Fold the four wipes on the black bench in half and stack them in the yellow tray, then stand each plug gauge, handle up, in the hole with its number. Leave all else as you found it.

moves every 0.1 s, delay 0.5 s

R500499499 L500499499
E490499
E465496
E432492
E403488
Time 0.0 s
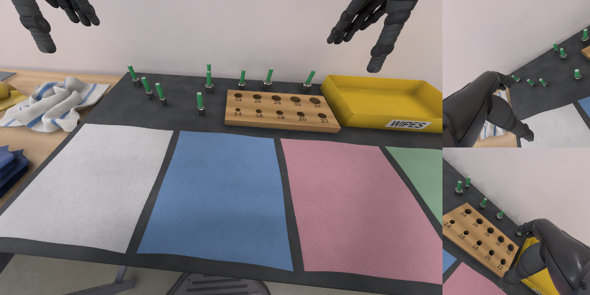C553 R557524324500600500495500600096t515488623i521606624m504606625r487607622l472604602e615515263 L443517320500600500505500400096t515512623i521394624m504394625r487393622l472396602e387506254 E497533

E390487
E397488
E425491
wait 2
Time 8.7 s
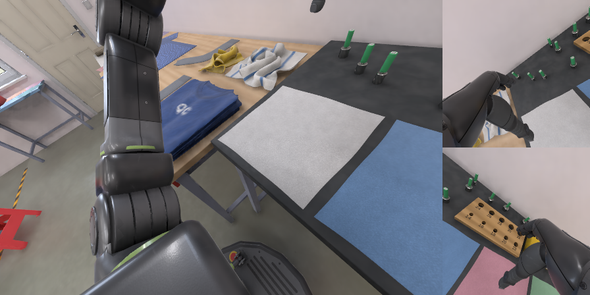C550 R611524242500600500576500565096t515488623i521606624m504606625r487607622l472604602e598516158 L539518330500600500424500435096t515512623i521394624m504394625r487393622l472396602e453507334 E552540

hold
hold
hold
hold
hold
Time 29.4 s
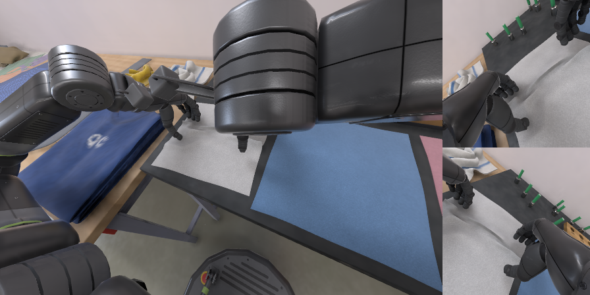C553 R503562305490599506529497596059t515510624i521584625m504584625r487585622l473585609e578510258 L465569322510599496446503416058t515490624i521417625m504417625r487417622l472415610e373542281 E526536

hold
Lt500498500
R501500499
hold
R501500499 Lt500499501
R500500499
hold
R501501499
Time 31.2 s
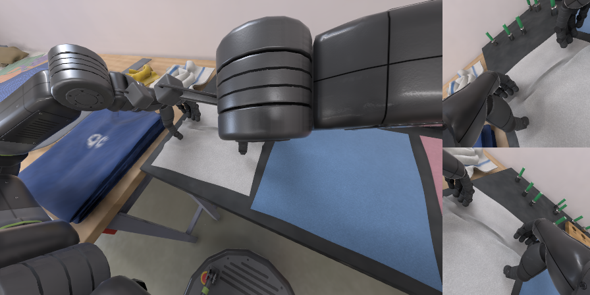C553 R503565305490599506529497596060t515509624i521584625m504584625r487585621l473586609e578512259 L465569322510599496446502416057t515489624i521417625m504417625r487417622l472415610e373542281 E526536

R501503499
R501503500
R501502500 Lt499500500
R501501499
R501501499 L501500499
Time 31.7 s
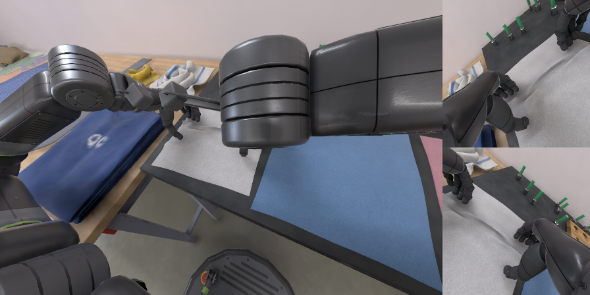C553 R504567305490599506529497596060t515509624i521584625m504584625r487585621l473586609e578513259 L465569322510599496446503416057t515489624i521417625m504417625r487417622l472415610e373542281 E526536

R501501499 Lt500501500
hold
L500500499
hold
hold
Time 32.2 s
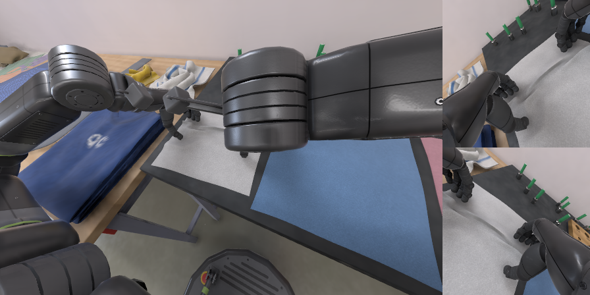C553 R504569305490599506529498596060t515509624i521584625m504584625r487585621l473586609e578514260 L465569322510599496446503416057t515489624i521417625m504417625r487417622l472415610e373542281 E526536

Rt500506500i500495500m500495500r500495500l500494500 Lt500495500i500505500m500505500r500505500l500504500
hold
Ri500495500m500495500r500495500l500495500 Lt500495500i500505500m500505500r500505500
Rt500506500i500495500m500495500r500495500l500495500 Lt500495500i500505500m500505500r500505500l500503500
Ri500495500m500495500r500495500l500494500 Li500505500m500505500r500505500l500503500
Ri500495500m500495500r500495500l500495500 Lt500495500i500505500m500505500r500505500l500503500
Rt500505500i500494500m500495500r500495500l500495500 Lt500495500i500505500m500505500r500505500l500503500
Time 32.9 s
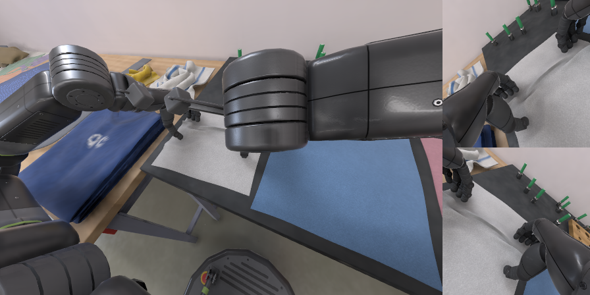C553 R504569305490599505529498596055t515511624i521581626m504581625r487581621l473581609e578514260 L465569322510599496446502416053t515488624i521421625m504420625r487420622l472418610e373542281 E526536

Rt500505500i500494500m500495500r500495500l500495500 Lt500495500i500504500m500505500r500505500l500503500
Rt500505500i500494500m500495500r500495500l500495500 Lt500494500i500505500m500505500r500505500l500503500
Rt500506500i500494500m500495500r500495500l500495500 Lt500494500i500504500m500505500r500506500l500504500
Rt500506500i500494500m500495500r500495500l500495500 Lt500494500i500505500m500505500r500506500l500504500
Rt500506500i500494500m500494500r500495500l500495500 Lt500494500i500505500m500506500r500506500l500504500
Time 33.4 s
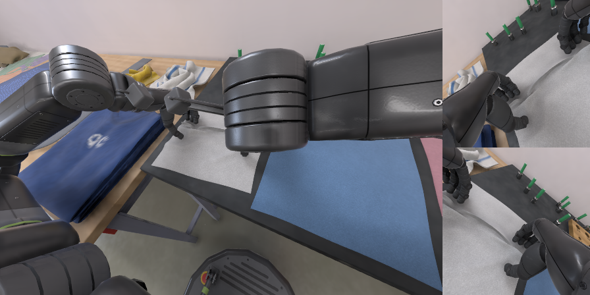C553 R504569305490599505529498596047t515513624i521574626m504576625r487575621l473574609e579514260 L465569322510599497446503416046t515487624i521427625m504424625r487427622l472422610e373542281 E526536

Rt500506500i500494500r500495500l500495500 Lt500494500i500505500r500506500l500505500
Rt500506500i500494500m500499499r500495500l500495500 L500501498t500494500i500505500m500501499r500506500l500505500
Rt500505500i500494500r500495500l500496500 Lt500494500i500505500r500506500l501506500
Rt500506500i500494500r500495500l500495500 Lt500494500i500505500r500506500l501506500
Rt500506500i500493500r500495500l500495500 Lt500494500i500505500r500506500l500506500
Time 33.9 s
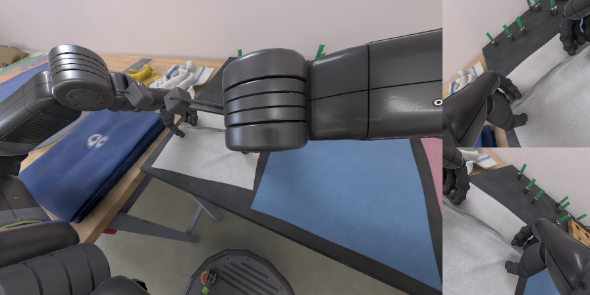C553 R504569306490599506529497596034t515519624i521564626m504572626r487567621l473566609e578514260 L465569323510599497446503416034t515481625i521435625m504429626r487436622l472428610e373542281 E526536

Rt500506500i500493499r500495500l500495500 Lt500493500i500505500r500506500l500506500
R501501500t500507499i500492498r500495500l500495500 Lt500492499i500506500r500506500l500506500
Rt500508499r500495500l500495500 Lt500497499i500506500r500505499l500506500
Rt501505499i500499500r501500500l500501500 Li500506499l500506500
Rt501510498i500498499m500498500r500501500l500503500 Lt500493499i500502499r500493500l500499499
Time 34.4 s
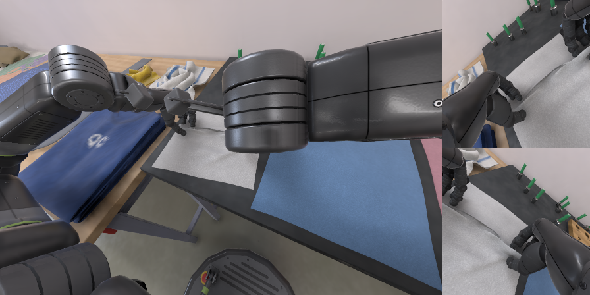C553 R504569305490599506529497596022t515526625i521555626m504570625r487559622l472559609e579514260 L465569322510599497446503416023t515474625i521442626m504430625r487446622l473436610e373542281 E526536

Rt501513497i500496499m500497500 Lt501489498i500503499m500501500
Rt501512497l500501500 Lt501486497i500503499m500502500l500497500
Ri500497499m500498500r500499500l500499500 Lt501487497i500502499m500503500r500499500l500500501
Rt501509498r500498500
Rm500498500 Li500503499m500502500r500501500l500502500
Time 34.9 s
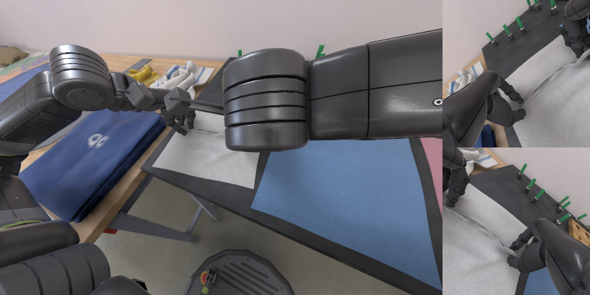C553 R504569305490599505529498596014t515530625i521547624m504570625r488554622l472555609e579514260 L465569323510599496446502416017t515473625i521451625m504430625r487451621l472446609e374542282 E526536

Ri499495498 Lt501490498i500503499r500502500l500502499
Rt501509498r500499500l500499500 Lm500501500
Rm500499500 Lt500490497i499505498
Lm500502500r500501500l500501500
Rm500499500r500499500l501499500
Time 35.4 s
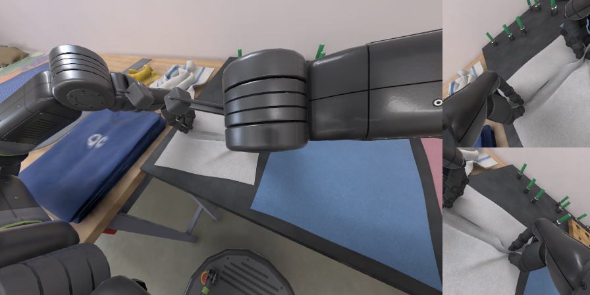C553 R504569305490599506529498596008t515535624i522548625m504567625r487553622l472555609e579514260 L465569323510599497446503416008t515466624i521453625m504433625r487446622l472444610e373542281 E526536

Rt501509498
Rm500499500
R501500499l500499500 L500499499
R501498499t501509497r500499500 L500498499
R500496499m500499499 L501496499
R500494499t501509497 L501494499
R500493498 L501492499
R500492498 L501492499
R500492498 L501492500
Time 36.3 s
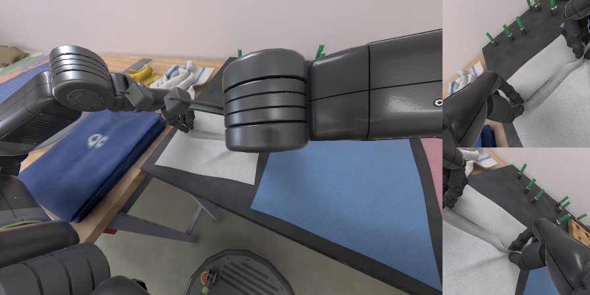C553 R504569305490599505529498596006t515536624i522549625m505565625r487551622l473553609e579514260 L465569323510599497446503416006t515464624i521450625m504436625r487448622l472446609e373542281 E526536

R500492499501500499500 L501492500
R500490500 L501490500
R500487500 L501487500
R501485500 L501485501
R502485500 L501485501t501492498
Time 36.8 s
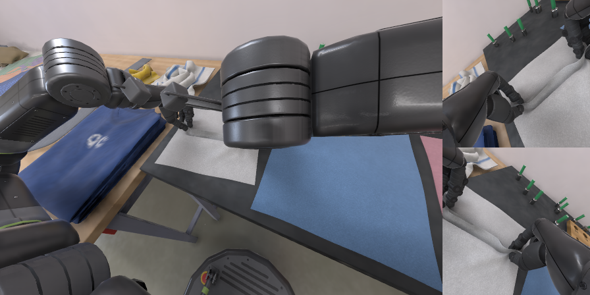C553 R504567305490599506529497596004t514537624i522549625m505564624r487550622l473552609e578513259 L465566322510599497446503416005t515463624i521450625m504436625r487448622l472446609e374542282 E526536

R502485501 L502485501
R501486501 L502485500
R501485501 L501484501
R501485501 L501485500t501492498
R501484501 L502485501
